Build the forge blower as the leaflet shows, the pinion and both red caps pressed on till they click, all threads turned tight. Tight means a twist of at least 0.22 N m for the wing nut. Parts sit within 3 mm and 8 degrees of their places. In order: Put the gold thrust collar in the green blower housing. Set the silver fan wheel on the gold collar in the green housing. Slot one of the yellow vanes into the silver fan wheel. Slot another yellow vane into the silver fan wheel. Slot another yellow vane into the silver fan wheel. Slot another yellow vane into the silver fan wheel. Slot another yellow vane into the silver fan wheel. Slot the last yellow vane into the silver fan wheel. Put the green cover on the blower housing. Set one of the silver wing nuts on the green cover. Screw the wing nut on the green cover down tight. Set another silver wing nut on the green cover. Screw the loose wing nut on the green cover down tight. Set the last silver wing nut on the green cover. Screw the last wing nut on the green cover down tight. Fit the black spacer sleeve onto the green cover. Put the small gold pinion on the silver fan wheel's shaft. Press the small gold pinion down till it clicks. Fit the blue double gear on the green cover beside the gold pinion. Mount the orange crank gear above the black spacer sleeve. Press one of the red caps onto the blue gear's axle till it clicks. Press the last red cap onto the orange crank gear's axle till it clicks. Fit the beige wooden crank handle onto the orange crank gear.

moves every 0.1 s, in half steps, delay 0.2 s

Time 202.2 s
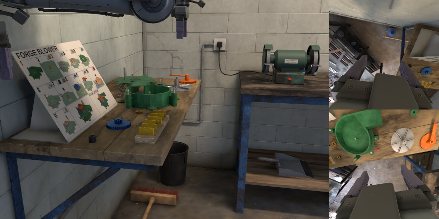C517 R517527614500600500520500598094e562407646 L402539424500600500520500598094e491494439

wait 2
R497500498499500502500
R493502496498498503500
R490504493496498507500
R485504490493498510500
R482504488494496513500e522526515
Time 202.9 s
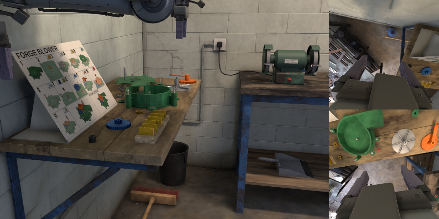C517 R516528614498600499519502598094e562408646 L402539424500600500520500598094e491494439

R476506486493496514500e525532517
R472506484490496518500e530534516
R468502483491496520500e534538518
R464500482491498523500e538544519
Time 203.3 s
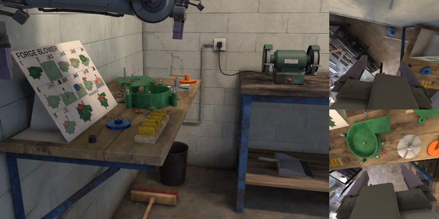C517 R511529611488599493516509598094e567413649 L402539424500600500520500598094e491494439

R460500485490498525500e544548518
R457498485491498528500e543554515
R454492486491500530500e547560513
R453488490493502532500e554568510
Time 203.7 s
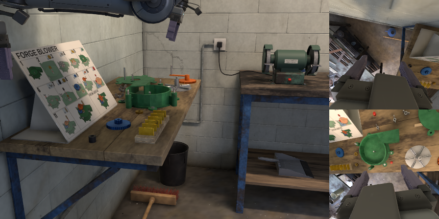C517 R503529607471595486512518598094e575422653 L402539424500600500520500598094e491495439

R452486496495504533500e556572507
R451482501496508534500e555576501
R451480508498512535500e557580495
R455478516501514534500e557584488
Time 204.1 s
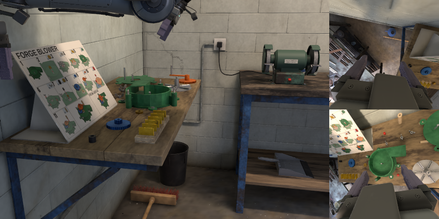C517 R493526606449584483509525596094e585436655 L402539424500600500520500598094e491494439

R460474524502516533500e561588481
R464476531504520529500e557594473
R471478539505524528500e554590467
R480480544505526525500e552588458
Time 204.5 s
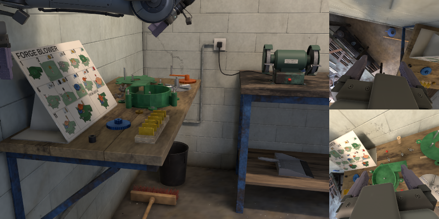C517 R483521610428569490513527595094e598453653 L402539424500600500520500598094e491494439

R490484551505528521500e551588450
R497490554506532516500e545588444
R508498556504534512500e541586436
R518504556503534509500e538582429
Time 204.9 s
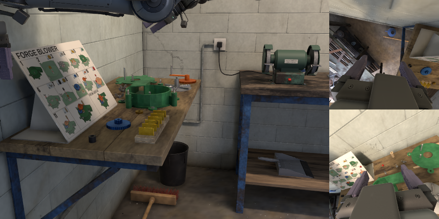C517 R480517621417556509528526592094e609473644 L402539424500600500520500598094e491494439

R526512554502534504500e532578425
R534520550501534498500e526574419
R542526545499536494500e521570415
R550536541496536492500e516562412
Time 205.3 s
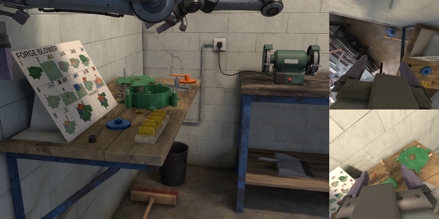C517 R484519633420552531549526583094e617491629 L402539424500600500520500598094e491494439

R556544538492536487500e512556411
R566554538488538482500e505552411
R576564534483542479500e498546414
R584572523478542475500e491540417
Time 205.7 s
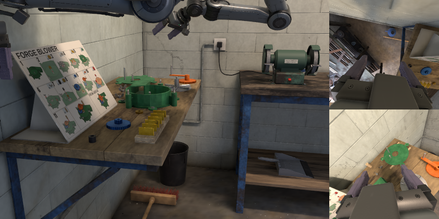C517 R496527642436559548572525565094e621505610 L402539424500600500520500598094e491494439

R588578506474540475500e487534419
R586578488469536474500e485528427
R578574471466532475500e482522434
R571568459465528476500e481518439
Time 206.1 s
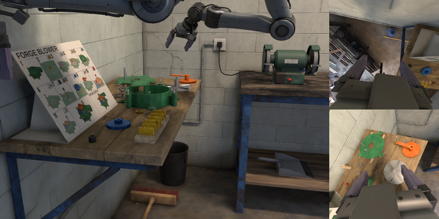C517 R514544644464578551591519536094e619514590 L402539424500600500520500598094e491494439

R561564445464524478500e483514443
R553556439466520482500e483510450
R544546438467516485500e484508453
R535538437469512489500e482506456
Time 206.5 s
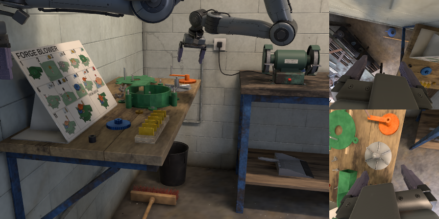C517 R529559634487594533599509513094e615519574 L402539424500600500520500598094e491494439

R528530441472510491500e485504461
R522524447475508490500
R518518456480508494500
R512512465483506496500
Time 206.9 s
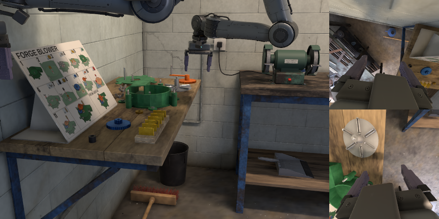C517 R536567620496599511600503503094e611520564 L402539424500600500520500598094e491494439

R508508474488502497500
R503504485494502498500
hold
hold
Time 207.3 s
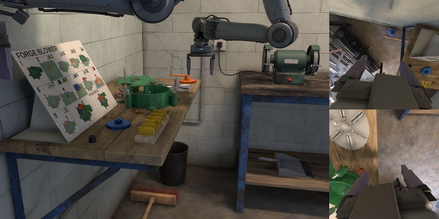C517 R539569613500600500600500500094e609520558 L402539424500600500520500598094e491494439

hold
R500496500 L500496500
R500486500e502486504 L500486500e500486500
R500470500e501468503 L500470500e500468500
R499456502e501458503 L498456499e500458500
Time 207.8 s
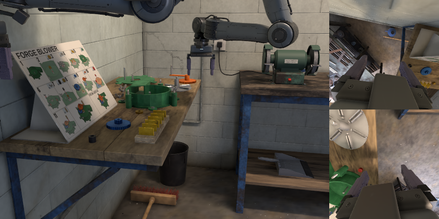C517 R539569613500600500600500499094e609520558 L402538424500600500520500598094e491494439

R500500500e499494497 L500500500e500496500
Re500518500 Le500520500
hold
hold
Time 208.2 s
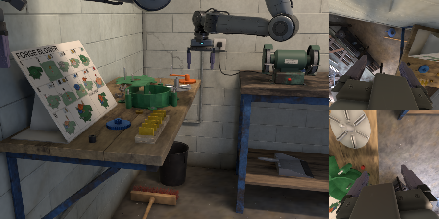C517 R538564613500600500600500499094e609515558 L402533424499600500520500598094e491489439

hold
L502502501499500502460
L509504504498500513460
L520508509498500525460
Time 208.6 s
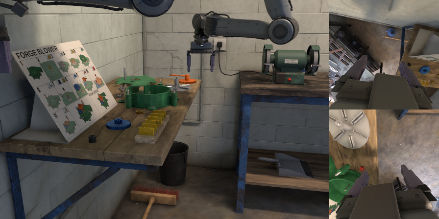C517 R539565613500600500600500499094e609517559 L402535424500600500520500598094e491491439

L544514518497498529500
L564516527496498531460
L581520533497498529465
R500500500 L591522537499498526500
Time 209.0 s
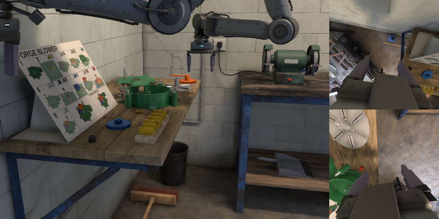C517 R539565613500600500600500499094e609517559 L407536426484599498519505598074e503503441

L595524538500498517500
L596524536503498507500
L596524536503498502500
L597524539503498502500
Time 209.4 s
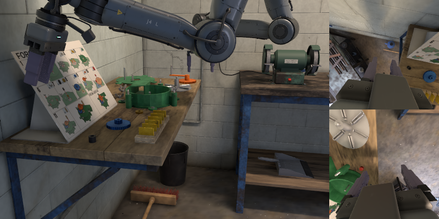C517 R539565613500600500600500499094e609517559 L427541434466594497516509598039e530518446

L601524540503498499500
L602524538505498496500
L598524537506500495500
L598526540504500493500
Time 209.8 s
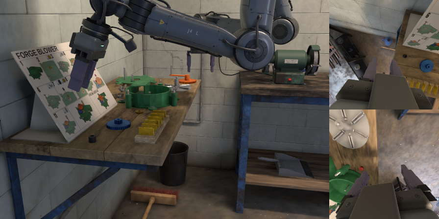C517 R539565613500600500600500499094e609517559 L448546442465593498515508599039e554522448

L600526539504498491500
L601524537505498489500
L600524539505498489500
L600524539503498488500
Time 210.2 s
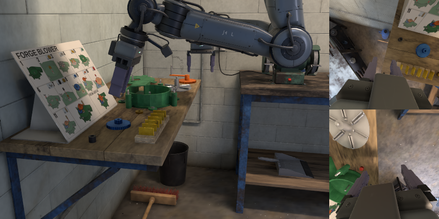C517 R539565613500600500600500499094e609517559 L471551451469595501514503599039e575520447

L593522534502498487500
L584520530500498486500
L562516523498498484500
L540510513497500483500
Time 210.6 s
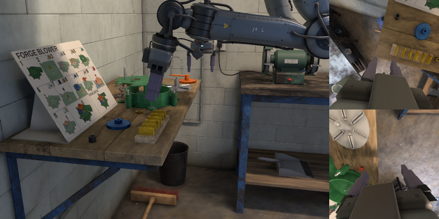C517 R539565613500600500600500499094e609517559 L492556458477597503512500599039e592514439

L517504507
L503500502501500496500
hold
hold
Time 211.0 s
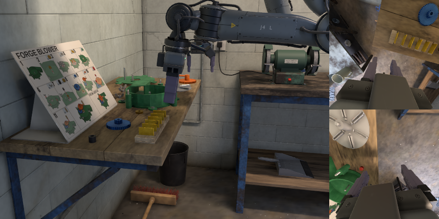C517 R539565613500600500600500499094e609517559 L502558462487599501512501599039e594511431

R500498500
R500490500e498490499 L500492500e499490497
R500476500e498474499 L500476500e499474497
R500460500e500462500 L500458500e500462500
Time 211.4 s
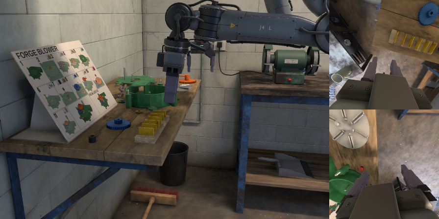C517 R539565613500600500600500499094e609517559 L502558462488599501512500599039e594512432

R500450500e502458504 L500450500e498458499
R500448500e502458504 L500450500e498458496
R500456500e502458501 L500454500e498458499
R500460500e500458500 L500458500e500458500
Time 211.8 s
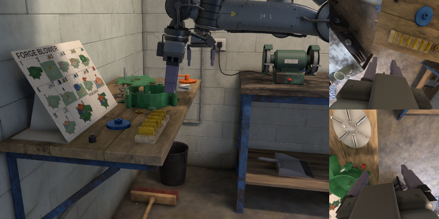C517 R539557613500600500600500499094e610510559 L502550462488599501512500599039e594504431

R500468500e498458496 L500468500e502458504
R500482500e497470493 L500484500e502470504
Le502488501
hold
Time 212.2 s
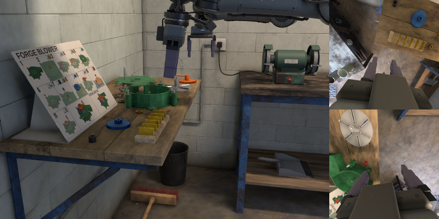C517 R539548613500600500600500499094e610500559 L502541462488599501512500599039e594495431

hold
hold
hold
B499501505
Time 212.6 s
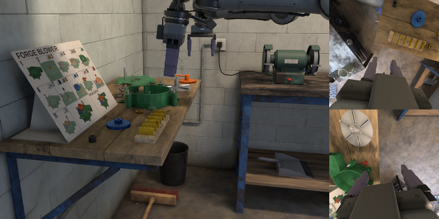C517 R539547613500600500600500499094e609499558 L502541462488599501512500599039e594494432

B498505516
B496510531
B494514544
B492516556
B490519564
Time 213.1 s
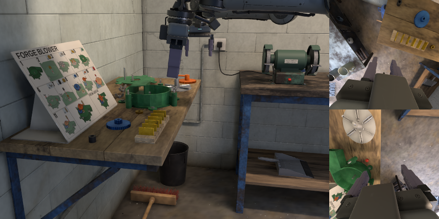C517 R534547609500600500600500504094e607499558 L505541456488599501507500600039e598494430

B489521569
B489521571
B490520571
B490519566
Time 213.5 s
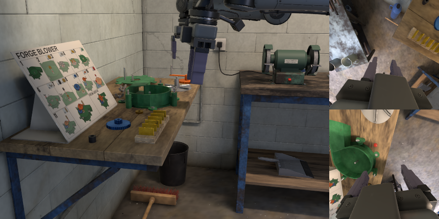C517 R519547590500600500597500522094e600499554 L519541434488599498488500599039e615494427

B491517558
B493515548
B495511537
B497506522
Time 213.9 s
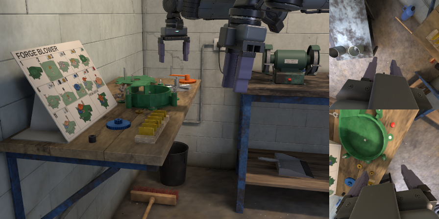C517 R506547567500600500591500542094e593499548 L538541415488599496468500595039e633494427

B499502508
L499500502
hold
hold
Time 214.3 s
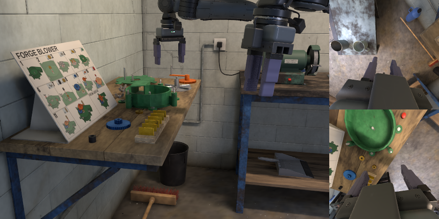C517 R503547558500600500587500548094e591499546 L546541408489599495461500592039e640494428

R501502498500500500460
R497508491500498500460
R492518480500496500460
R486534464500492500500
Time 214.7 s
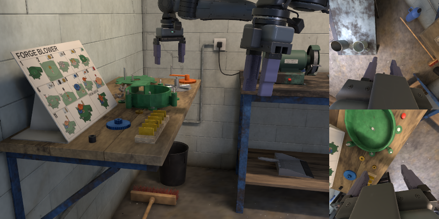C517 R503547558500600500588500548094e591499546 L545541409489599495461500592039e640494428

R482548449500488500500
R476558440500484500460
R469566438500482500473
R460568449499482502500
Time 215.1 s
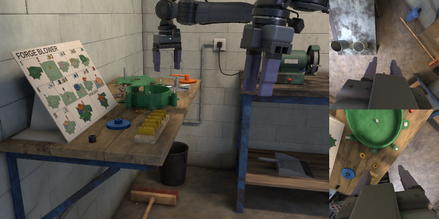C517 R500555551500600500585500553071e589500546 L545541409489599495461500592039e640494427

R452568467499482502500
R441568491500484500500
R431566509500484500500
R432560514500484500500
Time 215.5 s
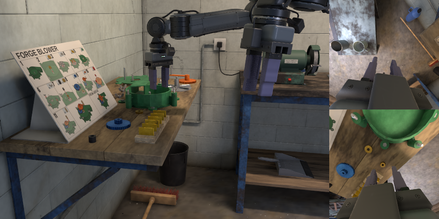C517 R492570540500600500577500564044e580502542 L545541409489599495461500592039e640494427

R442552514499486502500
R458538512499490502500
R474524509500494500500
R489512505
